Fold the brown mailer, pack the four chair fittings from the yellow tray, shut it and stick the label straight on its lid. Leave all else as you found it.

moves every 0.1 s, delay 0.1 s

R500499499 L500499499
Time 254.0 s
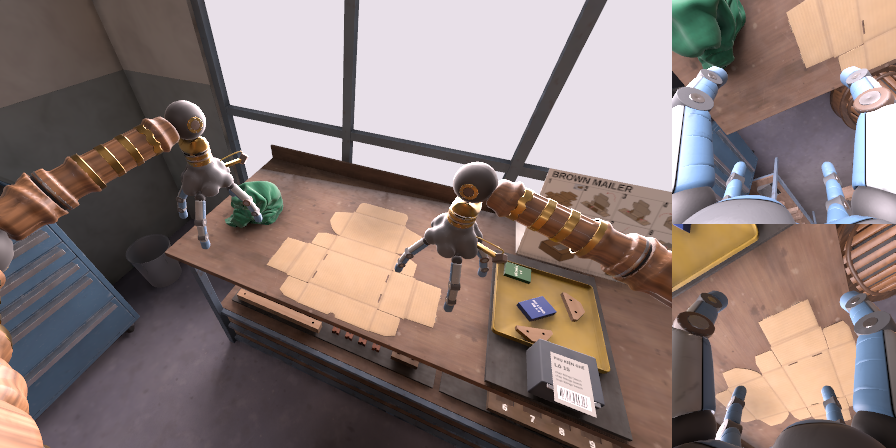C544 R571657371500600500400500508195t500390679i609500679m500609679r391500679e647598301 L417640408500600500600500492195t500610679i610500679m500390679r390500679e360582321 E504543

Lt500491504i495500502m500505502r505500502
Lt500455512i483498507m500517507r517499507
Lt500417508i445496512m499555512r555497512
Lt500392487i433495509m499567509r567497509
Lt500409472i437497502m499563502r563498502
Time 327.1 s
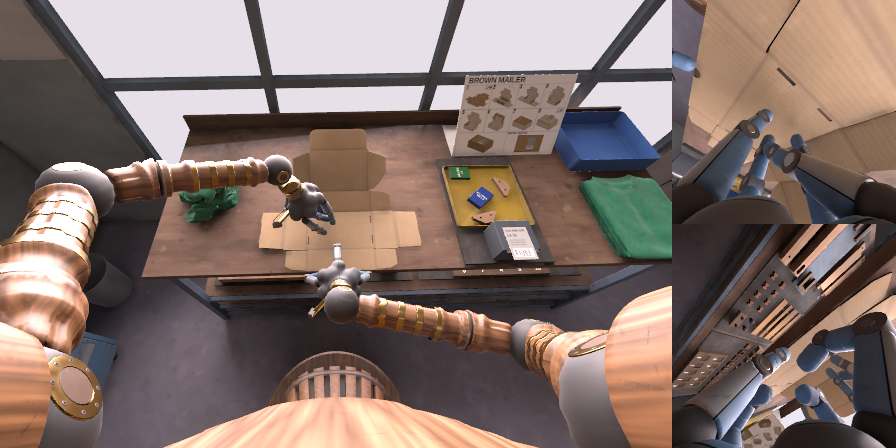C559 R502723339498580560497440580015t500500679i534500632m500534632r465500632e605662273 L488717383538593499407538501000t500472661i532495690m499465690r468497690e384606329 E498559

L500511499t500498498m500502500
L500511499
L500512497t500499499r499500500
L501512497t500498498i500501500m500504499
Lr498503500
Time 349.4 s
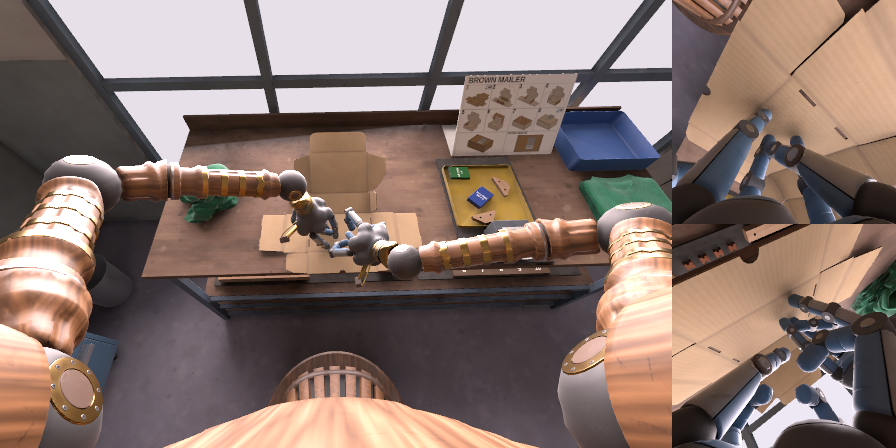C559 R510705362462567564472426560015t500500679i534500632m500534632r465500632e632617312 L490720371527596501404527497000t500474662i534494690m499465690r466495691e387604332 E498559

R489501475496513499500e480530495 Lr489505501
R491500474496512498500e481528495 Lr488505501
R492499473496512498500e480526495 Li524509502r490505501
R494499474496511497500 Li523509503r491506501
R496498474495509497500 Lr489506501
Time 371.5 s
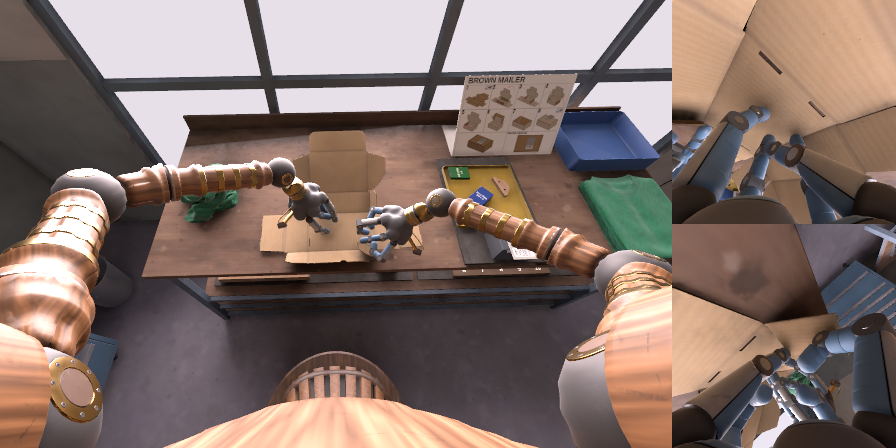C559 R526717368428570498431428498014t500500679i534501632m500534632r465500632e638627296 L490720388539592503408539498000t500474662i538495687m499465690r469496689e387610330 E498559

R527490510500511500500t500499500e515493484 Li503503502r485512503
R529491505500510500500e516494481 Li502503502
R531493502500507500500e514495481 Li502503502
R530493501500505500500e513494483 Lr484513502
R528490501500504500500e512492486 Li502503502r483513502
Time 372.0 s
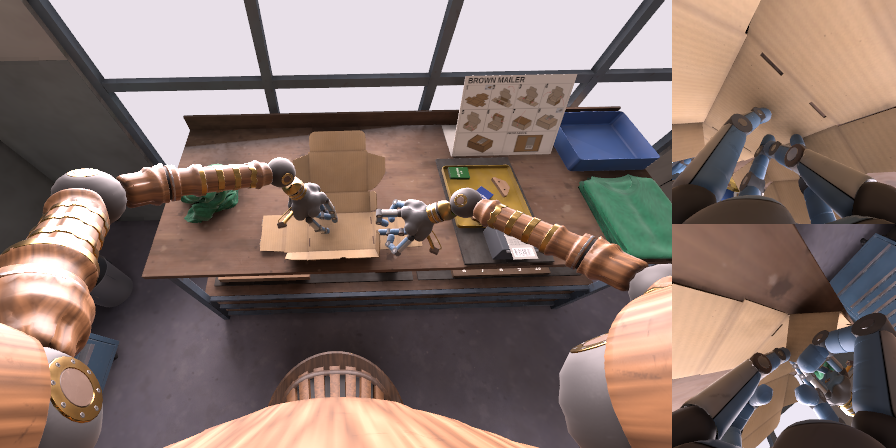C559 R543712372429570510431428509015t500500679i534501632m500534632r465500632e646622286 L490720388539592502408539498000t500474662i535495688m499465690r468496690e387610330 E498559

R528487501500502499500e512489489
R527486502500502499500e512487491 Li502502502
R519489501e508491494 Li502502501
R508495500e502498498 Li501502501
R500499500499500500500e499501501 Li502502501
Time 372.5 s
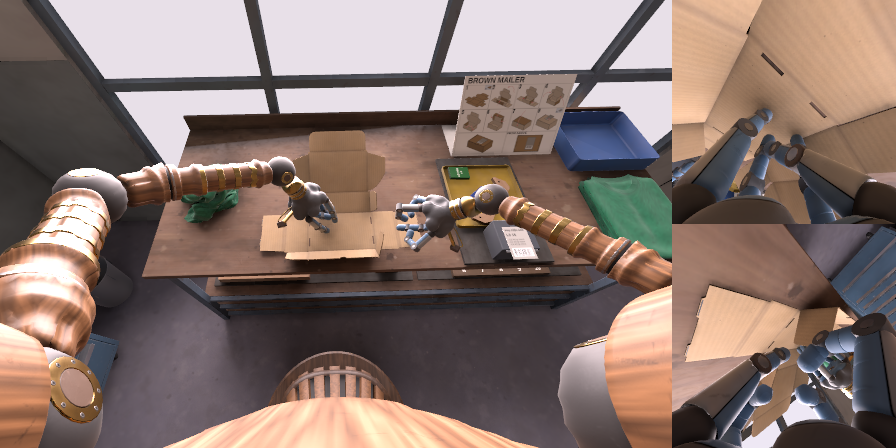C559 R554706372430570512431429512015t500499679i534501632m500534632r465500632e652617281 L489720388538592501408538499000t500474662i533495690m499465690r468496690e387610331 E498559

Lr483512502
Li502502501
R495497502500499498500 L501500495499499502500
R489492505500497494500 L502482489499499504500
R485488507500496492500 L501464486499499504500i499500499r485510501e492474508
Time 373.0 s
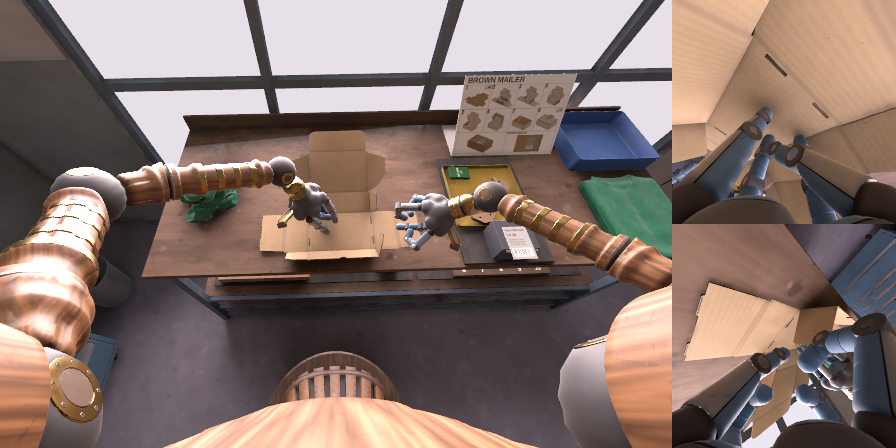C559 R552705373432573510428432511015t500499679i534501632m500534632r465500632e651614284 L490717385536593501407536498000t500474662i535497691m499465690r454507692e386607330 E498559

R484487505500495492500 L500455484500499503500i497498499r504494499e489469507
R484488504500495492500 L491459481500499501500r511489499e480475497
R484488505500496493500 L479466479500499496500r510490499e468485483
R483488506500496493500 L468476478500500492500
R483488506499496492500 L460486478499501488500
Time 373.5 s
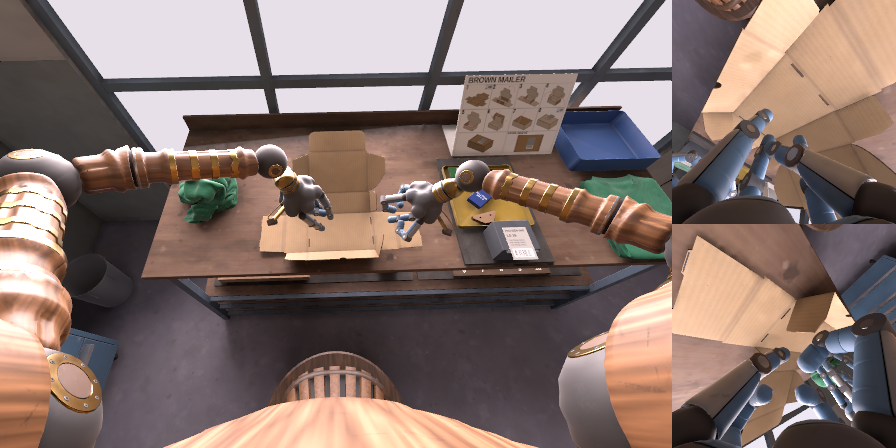C559 R544699376443582504418443505015t500499679i534501632m500534632r465500632e649603300 L482697375539592503408539497000t500474662i532495690m499465690r463497691e370596324 E498559

R484489506499495492500 L457492479499500486500
R484489506500495492500 L456494479500500486500r501499500e458513444
R484489507500496492500 L457494479500500486500e464513443
R485489506500496493500 L458493479500500486500
R489492504500497495500 L469495484500501490500
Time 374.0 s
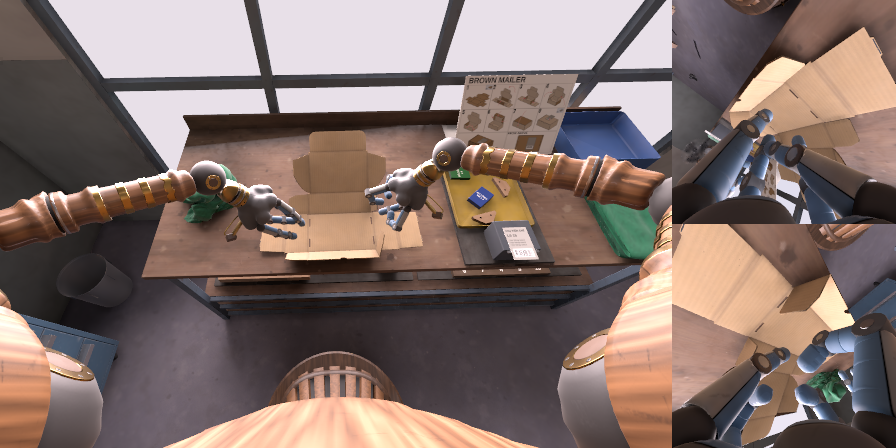C559 R537693380455590499411455498015t500499679i534501632m500534632r465500632e642592317 L460693364561579503421561497000t500474662i532495690m499465690r464496691e347603291 E498559

R495496501500498497500 L487498493
hold
hold
L501500499500500500500
L500499498
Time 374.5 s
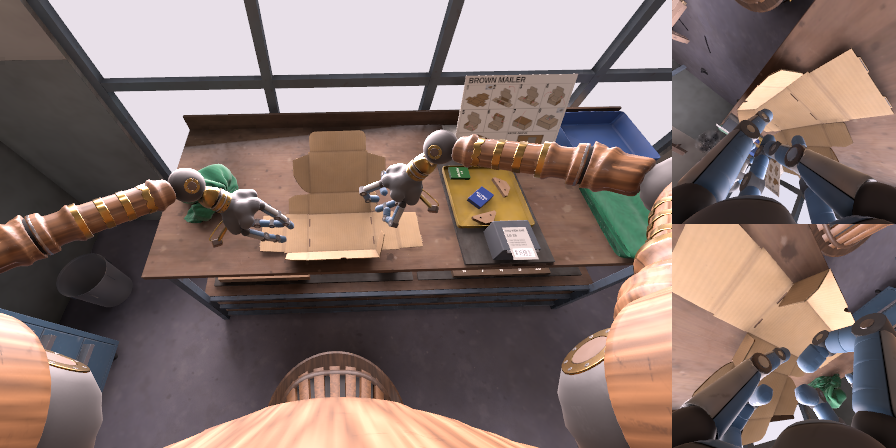C559 R535693381458591498409458497015t500499679i534501632m500534632r465500632e639591319 L456692362564577502423564497000t500474662i532495690m499465690r464496691e345605286 E498559

R500499497
R501499497e499498502
R501499498
hold
hold
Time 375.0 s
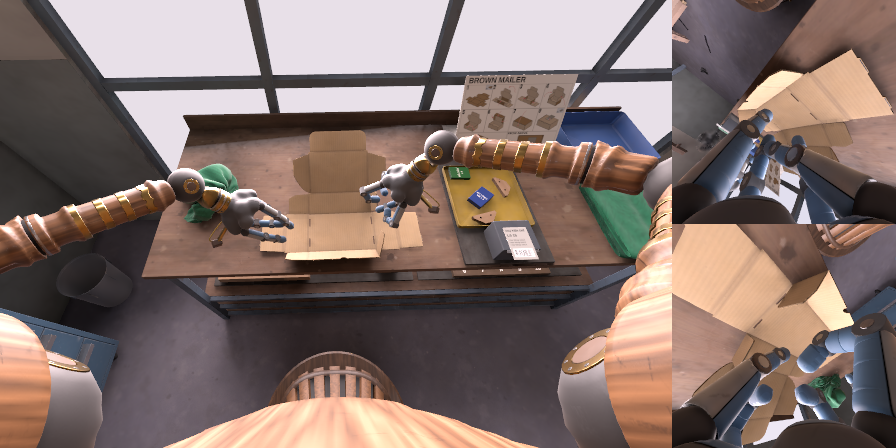C559 R536692380458591499409458497015t500499679i534501632m500534632r465500632e640590319 L457692362564577503423564497000t500474662i532495690m499465690r464496691e346605286 E498559

hold
Lm500503499
Lt500499500i494501495m500506496r514501493
Lt500507506i493503483m500509483r510502481
Lt500513510i499504459m501507460r504503459
Lt500521514i509504453m501496450r489503451
Li512502462m501498456r486502463
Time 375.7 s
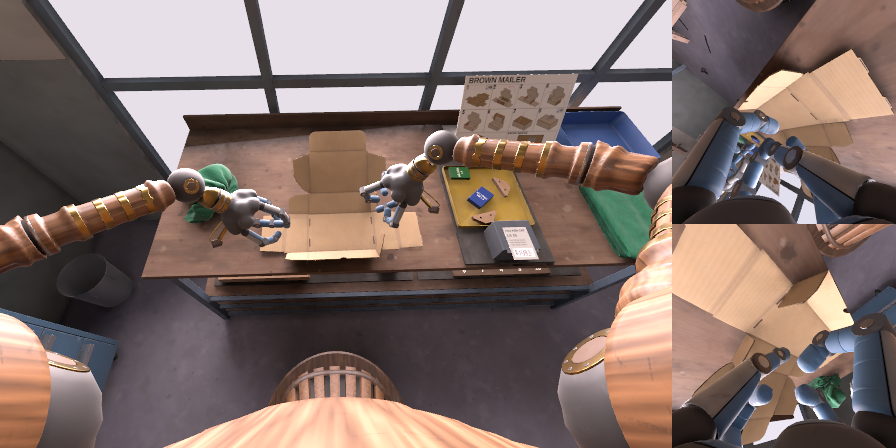C559 R536692381458591499409458497015t500499679i534501632m500534632r465500632e640590319 L457692362564577503423564497000t500471659i524499651m499460667r477499651e346605286 E498559

Lt500524516i510501482m501505467
Lt500511505i505500494m500498490r494500494
Lt500507503i503500498m500498497
Rt500501500m500500501 Lt500505504m500500498r499500499
Rt500505498i496500512m500496513r504500513
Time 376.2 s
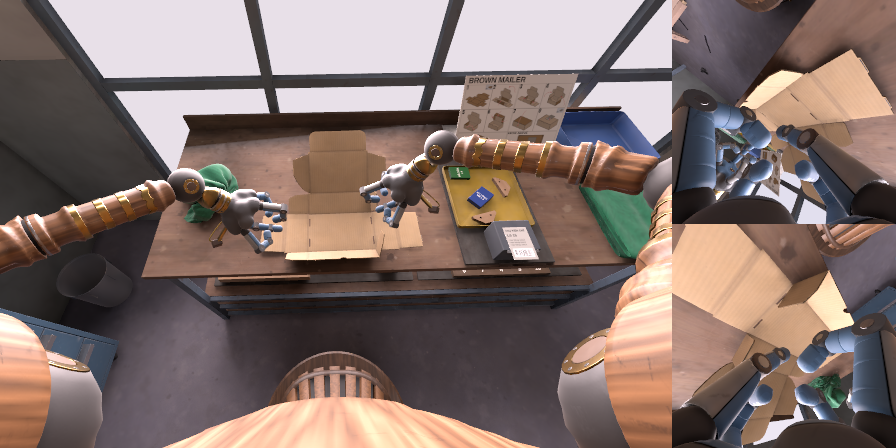C559 R536692381458591499409458497015t500500679i534501632m500534632r465500632e640590319 L457692362564577503423564497015t500500678i534500632m500465633r466500632e346605286 E498559

Rt500510495i492501535m499492535r509501535
Rt500522486i495503549m499495549r505503549
Rt500525483i505504542m499505541r495503541
Ri501504520m500500520r500502520
Rt500509492i498502506m500497505
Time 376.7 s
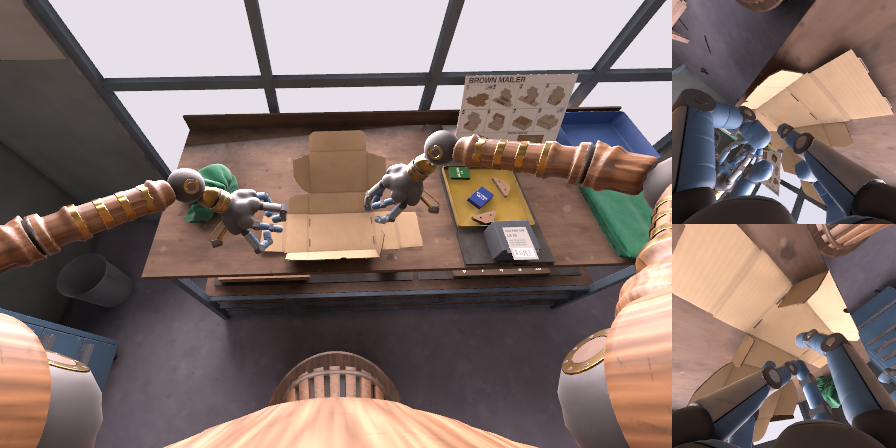C559 R536692381458591499409458497000t500527662i536504689m499536689r464503688e640590319 L457692362564577503423564497015t500500679i534500632m500466632r466500632e346605286 E498559

Rt500503497i497501501m500494500
Ri498500500m500492499r504501500
R498500498t500502499m500494499r501501501 L499502497500499500500
R484503497500500495500i499500500m500498500r499500501 L492512485500496498500
R469508497500500490500t500503497m500498500 L485521474501493496500e492516462
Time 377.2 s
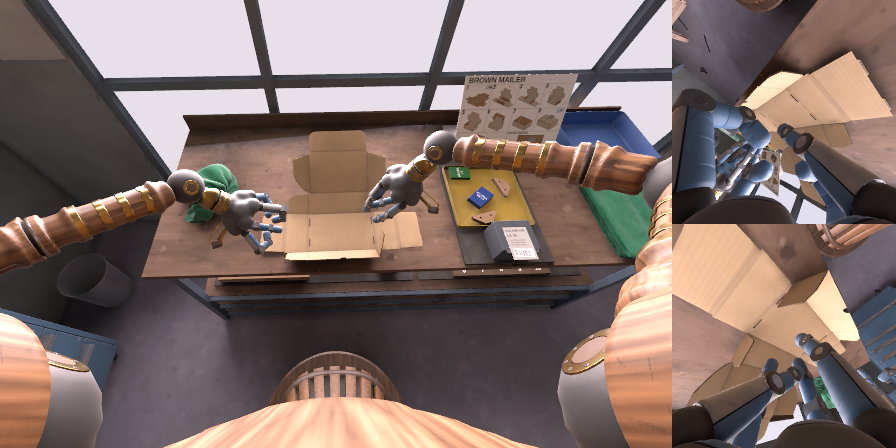C559 R533693380460592498408460497000t500527661i532505689m499534690r469504689e637589322 L455694360565576504424565495015t500500679i534500632m500466632r466500632e344606282 E498559

R464514497501500489500 L487516480501495497500
R470521497501500491500t500502498m500497499e462504529 L495505492
R483530498500500495500e471512518
R494536500500500498500t500502498m500497499e480519508
R499537499501500499500m500499500 L502499499500500500500
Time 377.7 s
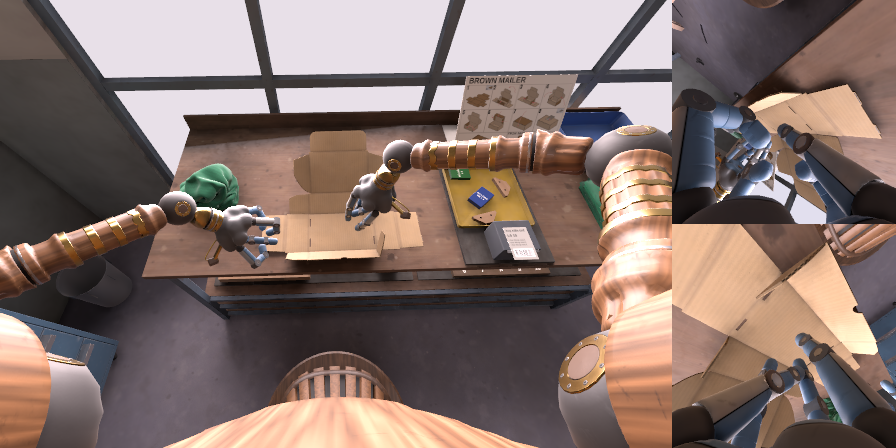C559 R521707380473596498404473497000t500528661i532505690m499535690r468503690e622593335 L453699355567574507426567492015t500500679i534500632m500466632r466500632e344609275 E498559

R499535498501500499500
R498525497t500501499
R500516498 L499501497500499500500
R501512499 L492512485500496498500
R501511498t500501499 L486525473501493496500
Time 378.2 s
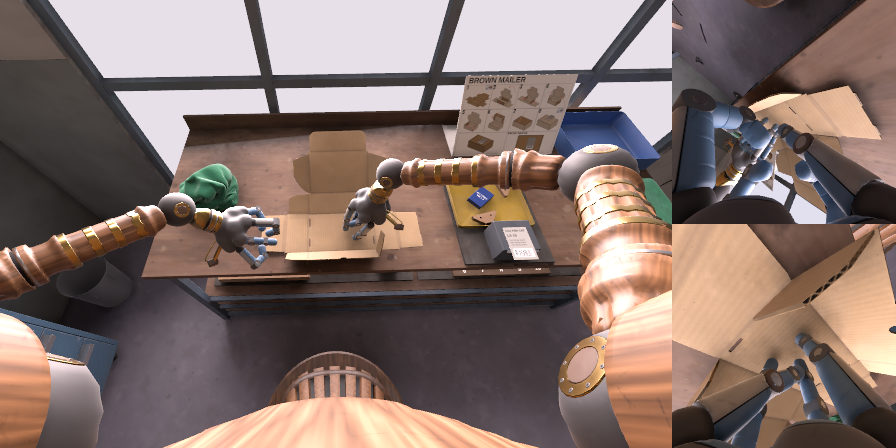C559 R520720380474596499404474496000t500527661i532506690m499536690r470504689e617601334 L451701353567573509427568490015t500500679i534500632m500466632r466500632e342611270 E498559

R500511498 L491534473501493495500
R499511498m500497500r497498501 L502538481500495496500e510527477
Ri500498500e493504503 L518536492
Rm500495499 L529529499
Ri500497500m500497499r497497501 L522515501500499501500
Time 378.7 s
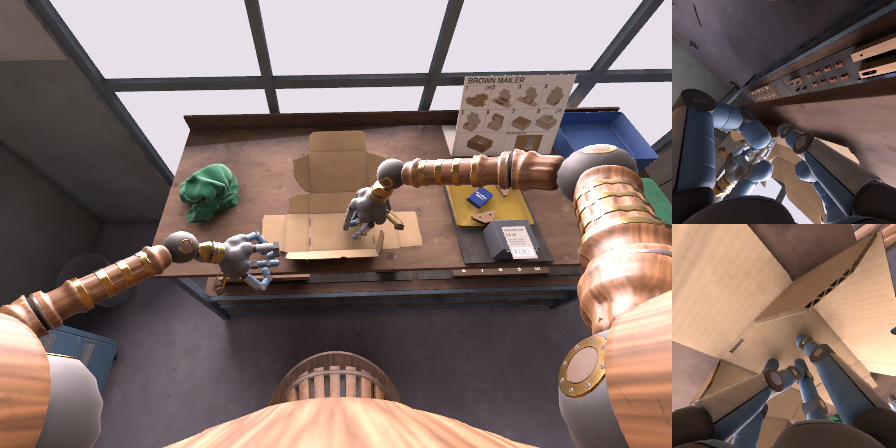C559 R520720381474596499404474496000t500527661i532507689m499537691r470505689e617601336 L454718346571569515433573486014t500500679i534500632m500466632r466500632e346622260 E498559

Rt500501499r496497501 L507503500
Rm500496499r495496501
R499511497t500501499i498496500r494496501
L502499501
Rt500504496i499496500r494496501 L510500505
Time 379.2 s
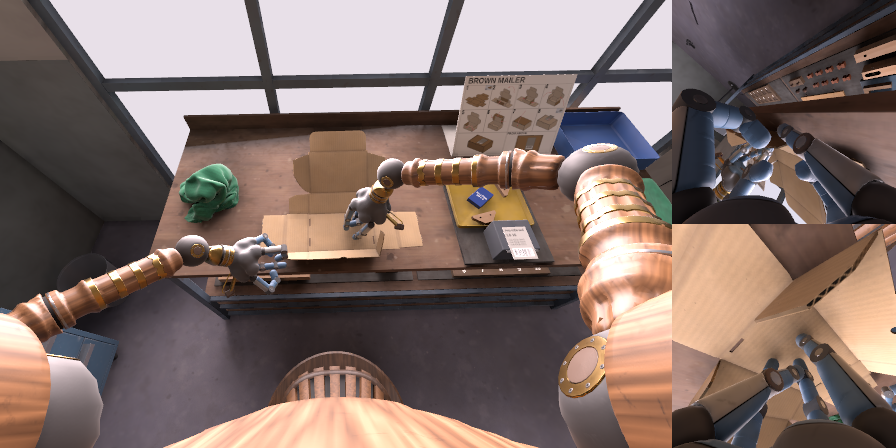C559 R520720381473596499404473496000t500527661i532506690m499535690r469505689e617601336 L457721346570569516432572485014t500500679i534500632m500466632r466500632e349625263 E498559

L516501510
Rm500497499r496496501 L514497513
Ri499496500r497496501 L508491515
Rm500497499 L503488517
Rt500503497i499495500m500499500r497495501 L501486518t500498498
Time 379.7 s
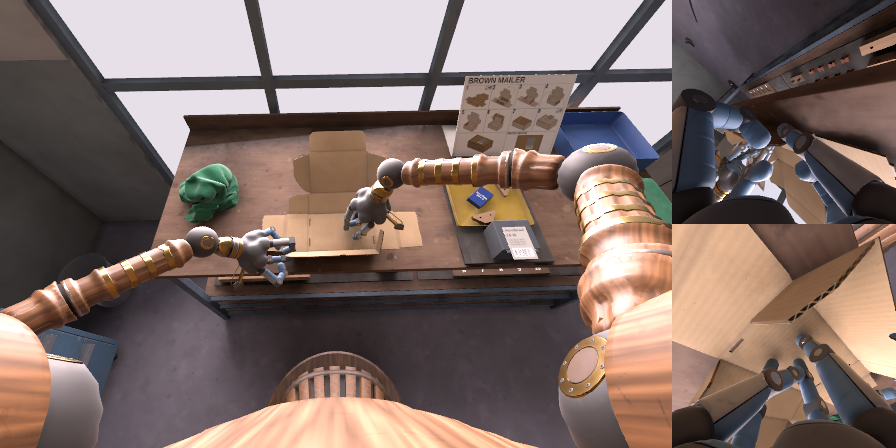C559 R520720381473596499404473496000t500528660i532506690m499535690r469504689e617601335 L463718353570570515432572485015t500501680i534500632m500466632r466500632e351626270 E498559

L503486519t500498498
Rt500503497r496495502 L507487519500500500500t500499499
Rt500503497 L511489517t500499499e505496520
Rr494495502 L516490515t500498499e506497521
Ri501493500r497496501 L520493512
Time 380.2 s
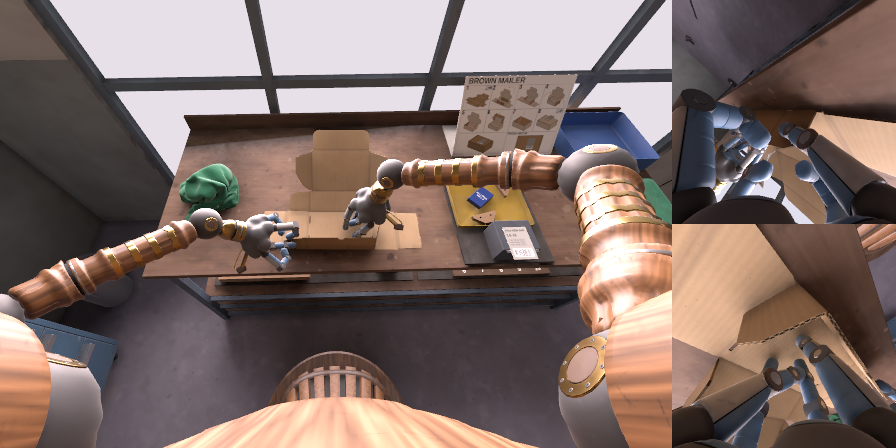C559 R520720381473596501404473496000t500528660i530507689m499537690r469503690e618601335 L467712362570570515432572485017t500503680i534500632m500466632r466500632e354624279 E498559

Rr501496500 L523496510501501500500t500496498
Rr501496500 L525499508501503500500t500496498
Ri504492501 L525502507501505500500t500496498
Rr495496500 L524504506501506500500t500496498
Rr503496499 L524506503500507499500
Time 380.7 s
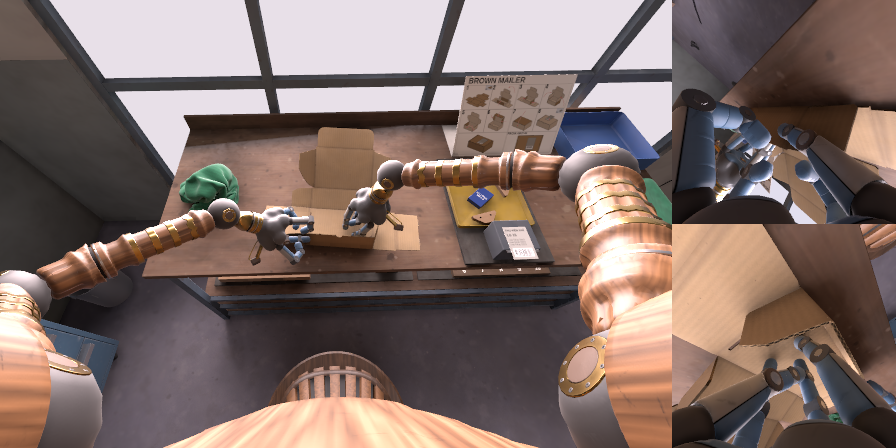C559 R520720382473596502404473496000t500528660i528507688m499537690r467503690e618601335 L478712365571570511431571489015t500500679i534500632m500466632r466500632e358626287 E498559

Ri505491501r495496500 L523508499500508499500e517506519
Ri506491502r504497498 L521509496501508500500
Rr495497500 L515508495501505500500
Ri505490502r494497500 L508505495500502500500t500501500
Ri507490502r494497500 L504503495500501500500t500502501
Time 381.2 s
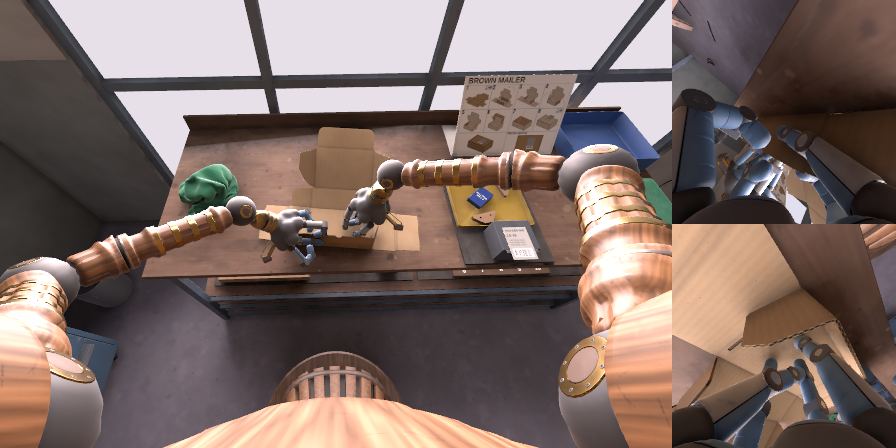C559 R520720381473596501404473496000t500528660i528507688m499537690r468503690e617601335 L487716363572569502431572498012t500497677i534500632m500466632r466500632e366629294 E498559

Ri509489503r494497499 L504503496500501500500
Ri511489503r494497499 L504503497500502500500t500502501
Ri511490503r494497498 L502502498t500502501
Ri513490502r495497498 L494496503500497500500
Rr498497500 L486490508500493500500
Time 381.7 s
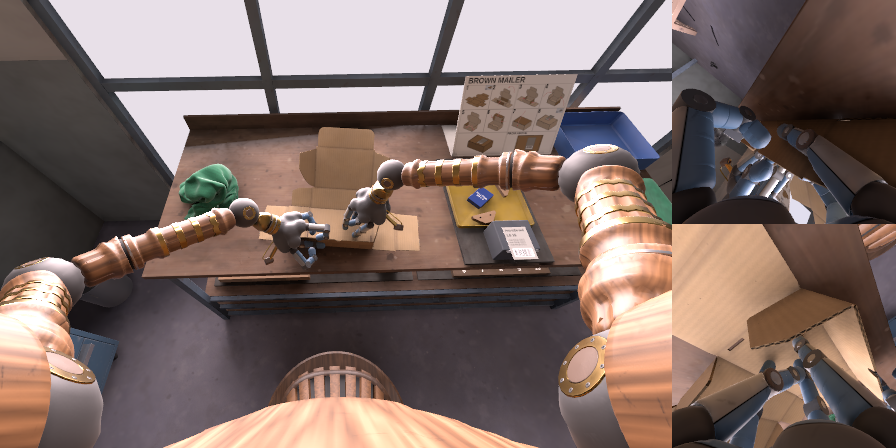C559 R520720381473596500404473497000t500528660i526506689m499537690r462503688e617601335 L487717362572569502431572498015t500500679i534500632m500466632r466500632e366630294 E498559

Ri516490502r500497501 L480488508500492500500
Rr501497501 L478489505501492500500
Ri517490502r501497501 L476490502501492500500e484491485
Ri518491502r502497501 L475492500500492501500
Ri519491502 L475494499500494500500
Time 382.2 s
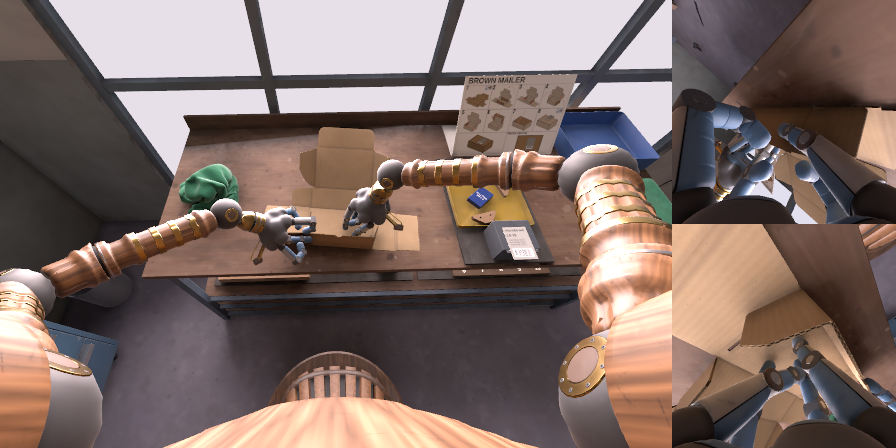C559 R520720381473596501404473497000t500528660i526505689m499537690r464503689e617601335 L475711365571570513431572488016t500501679i534500632m500466632r466500632e357625286 E498559

Ri519491502r502497501 L477497498500496500500t500499500
Ri519491501r502497501 L486498498
Ri520491501r502498500 L496499499
Rr503498500 L500500500
Rt500504497i515492501m500497500
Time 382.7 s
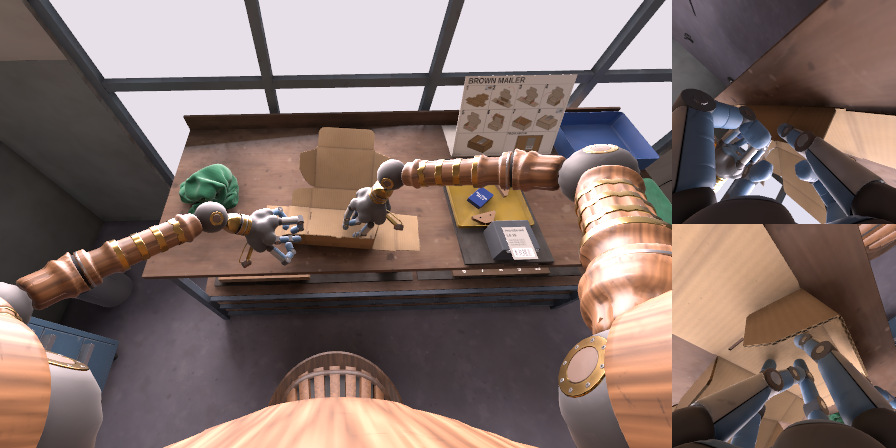C559 R520720382473596501404473497000t500528660i533504688m499537690r466504690e618601335 L469710364570570515432572485015t500500679i534500632m500466632r466500632e354624281 E498559

Ri516493502r503497500
Rt500501499i513493502m500496499
Ri512494503m500496499r503497500 L492501505
Rm500495498 L477505514
Rt500501499i511495504m500496499 L468508523
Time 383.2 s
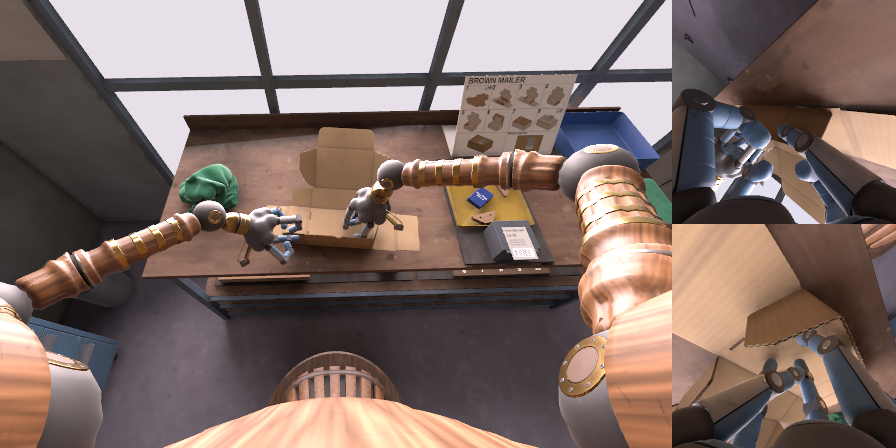C559 R520720382473596501404473496000t500528660i535503687m499536690r467504690e617601335 L464711367570570515432572485014t500500679i534500632m500466632r466500632e354625280 E498559

Rt500500499i510495504m500497499r504496499 L468509528e505504505
Ri510496504m500499500r506496498 L474508533500499499500e509505512
Rr506496498 L481508537e514507518
Rt500503498i510497503r505496498 L486508539501498499500e517508522
L488508540
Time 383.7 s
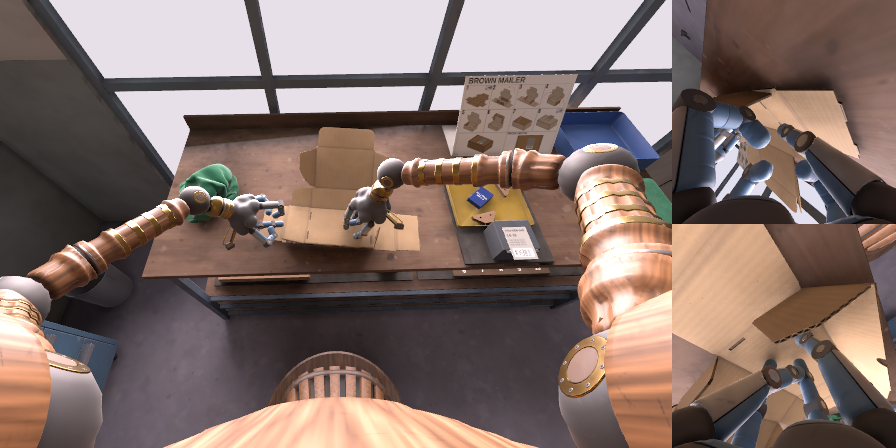C559 R520719381473596500404473496000t500527660i533503689m499536690r465504690e617600335 L451716386572568516434573485014t500500679i534500632m500466632r466500632e360628287 E498559

Rm500498500r506496498 L489508540501498500500
Rt500501499i510498502r506496499 L491508540501498499500
Rt500501499m500496499 L498510540e528503534
Rm500495499r507495499 L509513538e533501538
Rm500495499r509495498 L515511528e529501530
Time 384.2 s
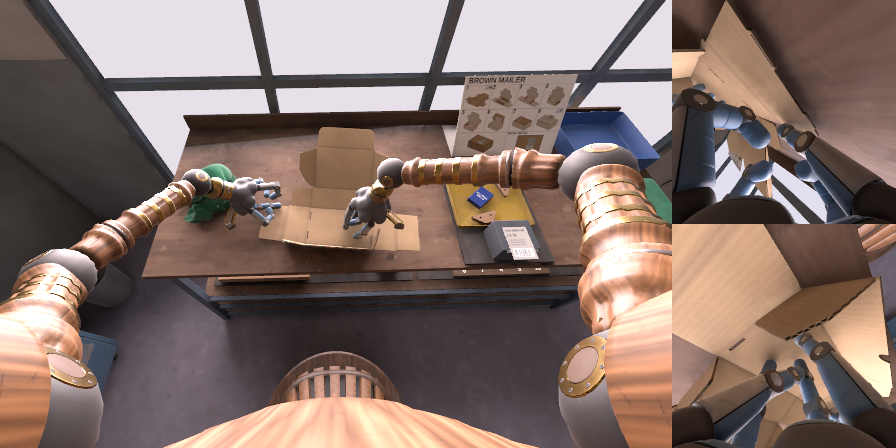C559 R520719381473596500404473496000t500528660i532504689m499536690r465504690e617600335 L448721406573566517435575484014t500500679i534500632m500466632r466500632e371631299 E498559

Ri510499502 L517505512
Rt500501499i509499502m500496499r509495498 L516500501
Rr510494498 L516498497
Ri508499502 L516498498500499500500
Rt500500499m500498499r511494497 L517499498
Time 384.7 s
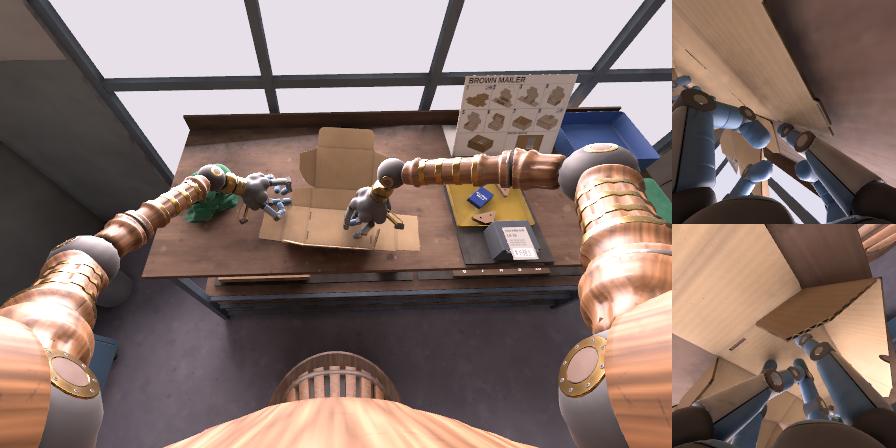C559 R520719381473596500404473496000t500528660i532504689m499536690r465505690e617600335 L457723411572567518435574484015t500500679i534500632m500466632r466500632e379632307 E498559

Ri509499502r509494498 L513495496
Ri510500502r509494497 L506487492e490494497
Rt500501499m500501500r508493497 L500482488e484491494
Rm500498500 L500481486
Rt500502499m500497500r507494498 L504482486500498500500
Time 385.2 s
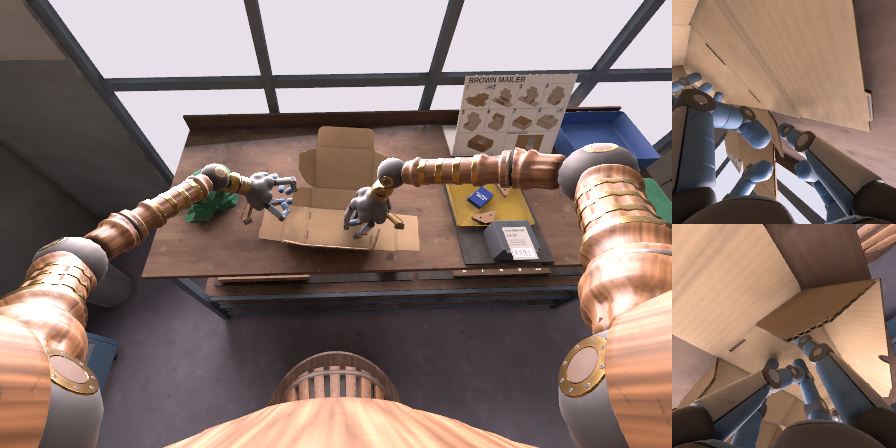C559 R520720381473596498404473496000t500528660i530505689m499536690r473502688e617600335 L460716406572567519435574483016t500501679i534500632m500466632r466500632e373629304 E498559

Rm500496500r506495498 L508483487500496500500
Ri512500503m500498500 L513486488500495500500
Rt500501499m500496499r504496499 L518490489500493500500t500499499e491492497
Ri514500503 L520493491500492499500e494492501
Rr499499501 L522496493500492499500t500499499
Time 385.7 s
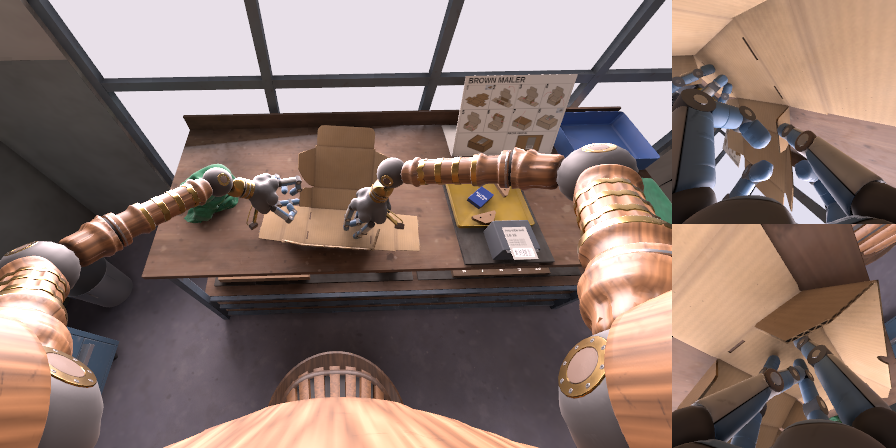C559 R520720381474596498404473496000t500528660i529505689m499536690r477501687e617600335 L468710400569567527437574476015t500500679i534500632m500466632r466500632e366624300 E498559

Rm500497500r497499501 L522499494500493500500
Ri511500502m500498500r495500502 L523501493500494500500
Rm500497499r493500502 L523504494500495500500
Rt500500499i512499502r492501503 L521506498e511502511
Ri514499503r490501503 L520509501e514505512
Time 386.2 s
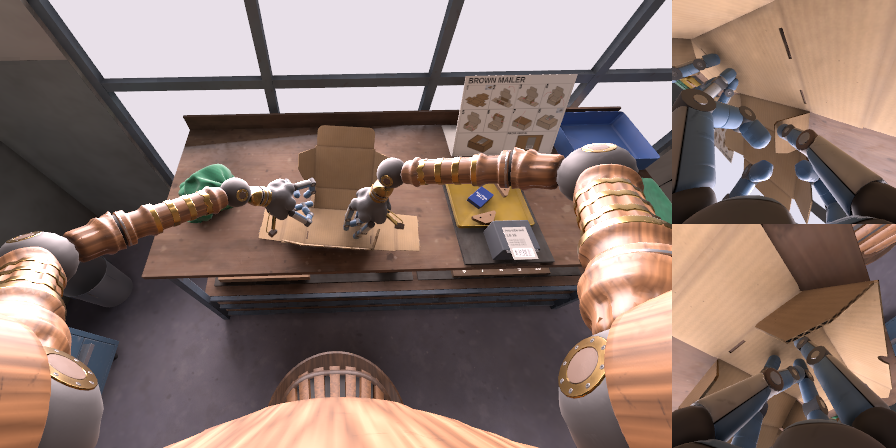C559 R520720381474596498404474496000t500527660i529506689m499536690r478501687e617600335 L480711398566567534440574470014t500499678i534500632m500466632r466500632e368622305 E498559

Rt500501499i517499503m500499500r489501503 L518511504t500501500e517508511
Ri518499503m500498500r490502503 L515510505e515508509
Rm500498500r487502503 L508506504e510505506
Ri519498503 L503503502t500499500e506503503
Rm500496499r485502503 L501503501e505502502
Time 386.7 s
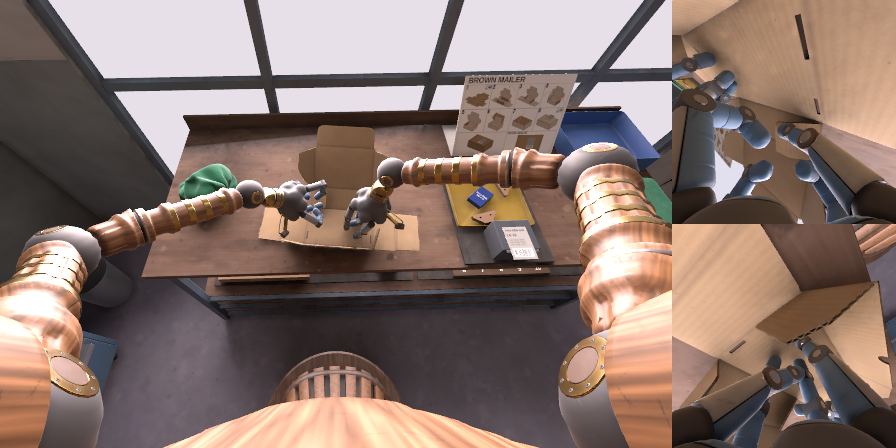C559 R520720381474596498404474497000t500527660i530506689m499536690r478502687e617600335 L486715400566567534440574470014t500500678i534500632m500466632r466500632e373625308 E498559

Ri519498503r482502504 L502504501e505503503
Ri520497504r480503505 L503504501t500502501e505503503
Rr476503505 L498498498e499499499
Rm500498499r477503505 L487488493t500503502e487493493
Ri521497503 L478483492e481490490
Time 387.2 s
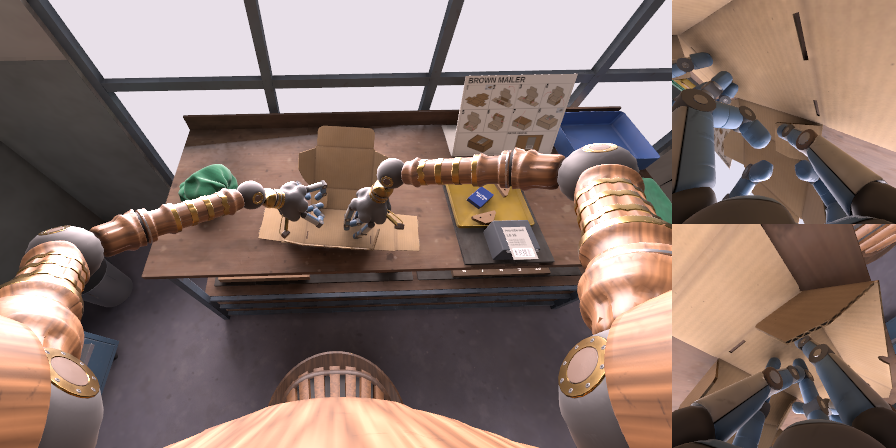C559 R520720381473596499404473496000t500527660i530506689m499535690r469507690e617600335 L484714399566567534440574470015t500500679i534500632m500466632r466500632e371624307 E498559

Rr480498503 L473484496500502499500e482491489
Ri522498503m500501500r479497503 L471488500500504499500
Ri520498504m500502501r478496503 L469492502500507500500t500499499
Ri521498504 L472493497499508501500
Rt500502499r479495503 L476493487499506501500
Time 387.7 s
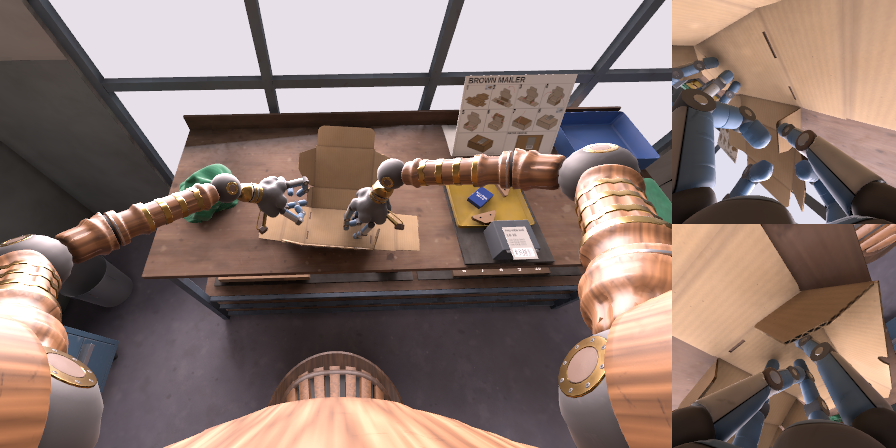C559 R520719381473596499404473496000t500528660i530505689m499538690r468507690e617600335 L470709399568567529438574474015t500501679i534500632m500466632r466500632e365621302 E498559

Ri522498504m500497500r479495502 L480494479499504502500e485493486
Rt500501499i523498503r479494502 L482495475499504502500e484490487
Rt500502499m500495499r481494502 L483494474499504502500e485490486
Ri524499503m500494499r484493502 L483494474499504502500e485491485
L487495481499503502500
